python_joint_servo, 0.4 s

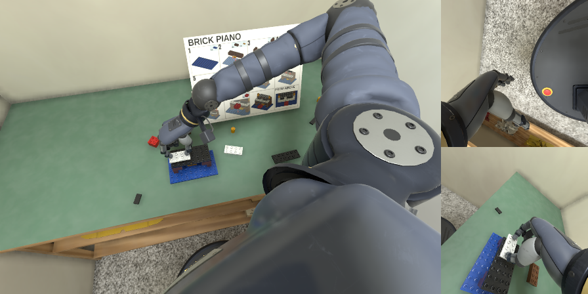R joints 86 64 -115 122 72 -30 5, 415 -169 900, -4 3 -100, 52 85 0, 22, tips 15 21 124, 15 70 126, 6 45 63, -10 43 56, -22 42 51. L joints -25 5 2 59 -1 -50 29, 32 271 460, -72 -21 -66, -53 -44 72, 96, tips 15 12 123, 21 -106 124, 4 -106 125, -13 -107 122, -28 -104 102. Torso joints 739. Base. Head -43 58. Camera 99 -48 1436, 39 -36 -85, -69 -73 0
right.servo_j([1.506, 1.110, -2.013, 2.128, 1.252, -0.517, 0.093])
right.gripper.move(0.022)
right.move_thumb(0.015, 0.021, 0.124)
right.move_index(0.015, 0.070, 0.126)
right.move_middle(0.006, 0.045, 0.063)
right.move_ring(-0.010, 0.043, 0.056)
right.move_little(-0.022, 0.042, 0.051)
left.servo_j([-0.433, 0.090, 0.027, 1.037, -0.013, -0.866, 0.500])
left.gripper.move(0.096)
left.move_thumb(0.015, 0.012, 0.123)
left.move_index(0.021, -0.106, 0.124)
left.move_middle(0.004, -0.106, 0.125)
left.move_ring(-0.013, -0.107, 0.122)
left.move_little(-0.028, -0.104, 0.102)
torso.move(0.739)
base.move(0.000, 0.000, 0.000)
head.move(-0.758, 1.012)

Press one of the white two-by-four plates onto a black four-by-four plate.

right.servo_j([1.463, 1.110, -2.014, 2.111, 1.241, -0.495, 0.068])
right.gripper.move(0.007)
right.move_thumb(0.016, 0.028, 0.123)
right.move_index(0.016, 0.063, 0.124)
right.move_middle(0.006, 0.044, 0.064)
right.move_ring(-0.010, 0.042, 0.058)
right.move_little(-0.021, 0.041, 0.052)
